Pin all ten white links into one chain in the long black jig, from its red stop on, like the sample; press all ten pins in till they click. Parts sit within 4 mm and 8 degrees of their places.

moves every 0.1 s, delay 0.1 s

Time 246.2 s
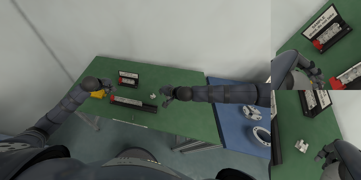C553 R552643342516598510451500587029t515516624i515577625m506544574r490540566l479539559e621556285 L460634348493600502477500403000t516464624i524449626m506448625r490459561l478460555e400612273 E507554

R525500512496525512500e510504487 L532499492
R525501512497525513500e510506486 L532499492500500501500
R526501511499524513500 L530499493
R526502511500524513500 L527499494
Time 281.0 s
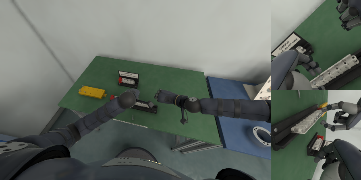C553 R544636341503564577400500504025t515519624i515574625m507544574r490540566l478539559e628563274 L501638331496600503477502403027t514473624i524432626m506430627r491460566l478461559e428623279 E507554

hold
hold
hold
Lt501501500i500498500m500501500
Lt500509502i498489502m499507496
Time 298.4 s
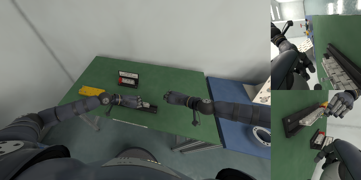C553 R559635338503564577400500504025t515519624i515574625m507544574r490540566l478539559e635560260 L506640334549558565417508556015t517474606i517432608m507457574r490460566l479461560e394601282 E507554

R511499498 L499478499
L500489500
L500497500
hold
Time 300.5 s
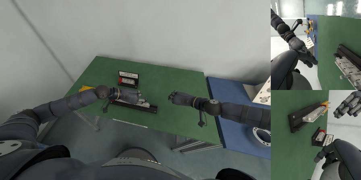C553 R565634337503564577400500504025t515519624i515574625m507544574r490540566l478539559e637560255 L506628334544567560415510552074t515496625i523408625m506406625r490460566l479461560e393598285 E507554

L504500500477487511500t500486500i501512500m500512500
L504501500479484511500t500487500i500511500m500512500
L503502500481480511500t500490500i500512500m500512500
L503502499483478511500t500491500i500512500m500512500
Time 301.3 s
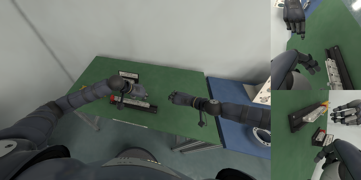C553 R565635337503564577400500504025t515519624i515574625m507544574r490540566l478539559e637560255 L507631332497597524400498492034t515477624i523428625m506427625r490460565l479461559e410602297 E507554

L502502499493472503500t500496500i500503500m500502500r500500498l500499498
L501503499494471502500t500501500i500501500r500500501l500500501
L501504499496471501500t500496499i500502500m500502500r499500500l499500500
L501503499498471499500t500501500i500499500m500499500r500500502l500500502
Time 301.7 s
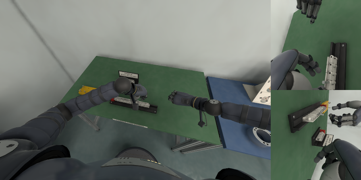C553 R565635337503564577400500504025t515519624i515574625m507544574r490540566l478539559e637560255 L507632331485598510412492452028t515474624i524432625m506430625r490460565l479461559e418607297 E507554

L501503499499471498500t500496500i500501500m500501500r500500499l500500499
L501502498500471497500t500501500r501500500l501500500
L500503498501471495500t500499500r499500500
L499504498502472494500t500502500m500502500r500500501
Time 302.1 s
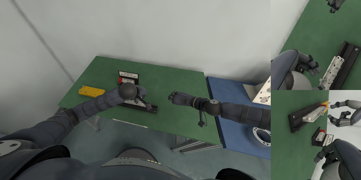C553 R565635337503564577400500504025t515519624i515574625m507544574r490540566l478539559e637560255 L507633330487599502440494420025t515472624i524433625m506431625r490460565l479461559e425613294 E507554

L499505499503474494500e511512488
L500507499503479495500
L500510499502485496500
L500511499501491498500
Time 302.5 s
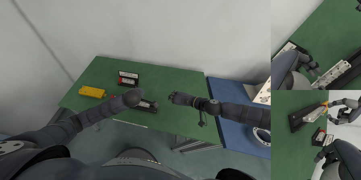C553 R564634337503564577400500504025t515519624i515574625m507544574r490540566l478539559e637559255 L507636330495600503472501404025t515473624i524433625m506433625r490460566l479461559e430618288 E507554

R500500500
hold
hold
L500503500
L500506500500500499500
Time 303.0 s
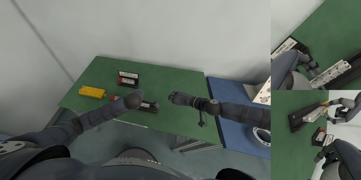C553 R565634337503564577400500504025t515519624i515574625m507544574r490540566l478539559e637559255 L507638330496600503477502403025t515473624i524433625m506433625r490460566l479461559e430620285 E507554

L500508500
L499508500
L499510499
L499511499m500497502
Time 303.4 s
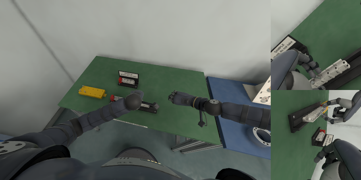C553 R565634337503564577400500504025t515519624i515574625m507544574r490540566l478539559e637560255 L507641330497600503477503403025t515473624i524433625m506435624r490460566l479461559e430620284 E507554

L499511500
L500511500m501496503
L499512500
L499513499
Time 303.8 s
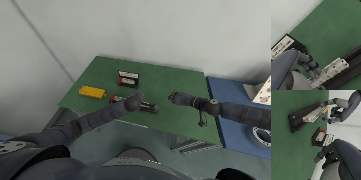C553 R565634337503564577400500504025t515519624i515574625m507544574r490540566l478539559e637560256 L508643330497600504477503403024t515473624i524433625m506437622r490460566l479461559e429621283 E507554

L499512499m501493504
Lm500492504
L499502499m500492504
L499497499m500491504
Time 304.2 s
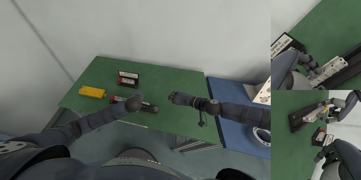C553 R565634337503564577400500504025t515519624i515574625m507544574r490540566l478539559e637560255 L507645330497600504477503403024t515473624i524433625m507436624r490460566l479461559e429621282 E507554

L500490501m500492504
L500484501
L500482500m500502499
L500486499m500505497e502496508
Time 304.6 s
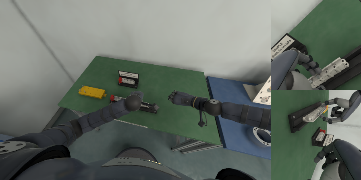C553 R565634337503564577400500504025t515519624i515574625m507544574r490540566l478539559e637559255 L507641330497600503477502403029t515473624i524433625m506427628r490460566l479461559e430621283 E507554

L500492499m500505497
hold
L500500501
hold
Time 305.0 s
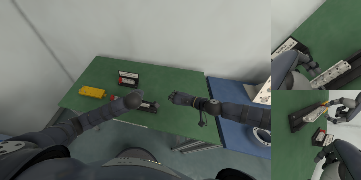C553 R565634337503564577400500504025t515519624i515574625m507544574r490540566l478539559e637559255 L507637330497600503477502403026t515473624i524433625m506432625r490460566l479461559e430620286 E507554

hold
hold
L494494501
L485489504
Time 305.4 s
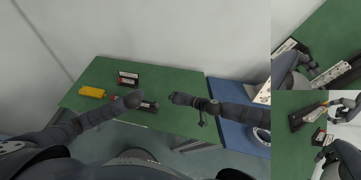C553 R565634337503564577400500504025t515519624i515574625m507544574r490540566l478539559e637559255 L507637330496600503477502403026t515473624i524433625m506432625r490460566l479461559e430620286 E507554

L470492509
L457499513
L450502515
L448503515
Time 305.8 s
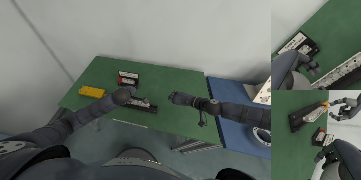C553 R564634337503564577400500504025t515519624i515574625m507544574r490540566l478539559e637559255 L493635334496600503477502403026t515473624i524433625m506432625r490460566l479461559e420617284 E507554

L448504515e452479486
L448504516
L448504516
L448504516
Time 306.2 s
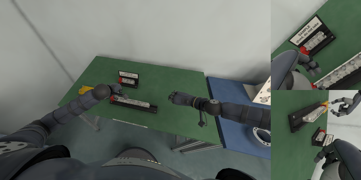C553 R565634337503564577400500504025t515519624i515574625m507544574r490540566l478539559e637559255 L471637341496600503477502403026t515473624i524433625m506432625r490460566l479461559e400609278 E507554

L448504515
L449504515
L449504516
L448504516
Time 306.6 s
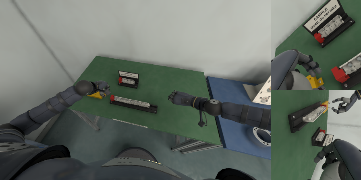C553 R565634337503564577400500504025t515519624i515574625m507544574r490540566l478539559e637560255 L448638348497600503477502403026t515473624i524433625m506432625r490460566l479461559e384598271 E507554

L448504516
L448504516
L448504515
L449504515500500501500
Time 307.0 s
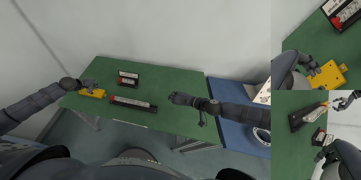C553 R565634337503564577400500504025t515519624i515574625m507544574r490540566l478539559e637560255 L426640355497600503477502403026t515473624i524433625m506432625r490460566l479461559e375585265 E507554

L454505514
L461507512
L474510508
L487512503
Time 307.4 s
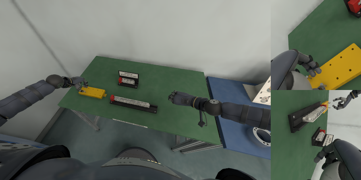C553 R565634337503564577400500504025t515519624i515574625m507544574r490540566l478539559e637560255 L407643360496600503477502403026t515473624i524433625m506432625r490460566l479461559e371578264 E507554

L496508501
L500503500
L501500500
hold
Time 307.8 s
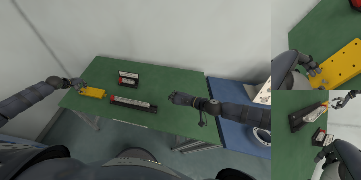C553 R565634337503564577400500504025t515519624i515574625m507544574r490540566l478539559e637559255 L406646361496600503477502403026t515473624i524433625m506432625r490460566l479461559e372579264 E507554

L500501500t500497500i500504500m500504500
L500505500t500496500i500505500m500505500
L501509500i500505500
L501511499t500497500i500505500m500505500
L500511499t500497500i500505500m500505500
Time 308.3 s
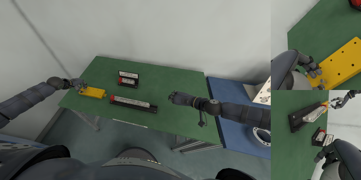C553 R565634337503564577400500504025t515519624i515574625m507544574r490540566l478539559e637560255 L406648361496600503477502403018t515470624i524438625m506436625r490460566l479461559e372580264 E507554

L500508500t500497500i500505500m500505500
L500505500t500497500i500505500m500505500e500499501
Lt499496500i500505500m500505500
Li500506500m500505500
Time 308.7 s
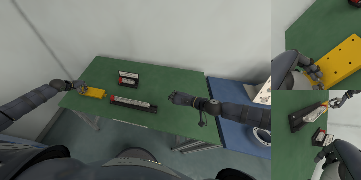C553 R565634337503564577400500504025t515519624i515574625m507544574r490540566l478539559e637560255 L406651360496600503477502403009t516467624i524443626m506442625r490460566l479461559e373582264 E507554

Lt500496500m500505500
Lt500496500m500504500
Lt500498499i499502499m500501499
Lt501495498i499503498m499502498r500500497l500500498
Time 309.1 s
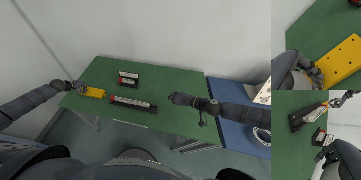C553 R565635337503564577400500504025t515519624i515574625m507544574r490540566l478539559e637560255 L406651361496600503477502403002t515464625i524448626m507447626r490460566l479461559e373581264 E507554

hold
L500499500t501494499i499504499m500504499r500500497l500500497
L500496500t500496499m500503499r500500497
L500492500l500499498
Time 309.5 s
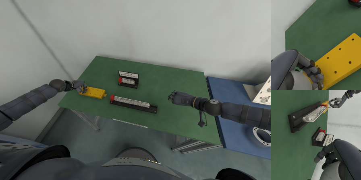C553 R565635337503564577400500504025t515519624i515574625m507544574r490540566l478539559e637560255 L406651360496600503477502403000t515463624i524448625m506447625r490460563l479461557e373581264 E507554

L500487500r500499498
L500482500
L500477500
L500476500
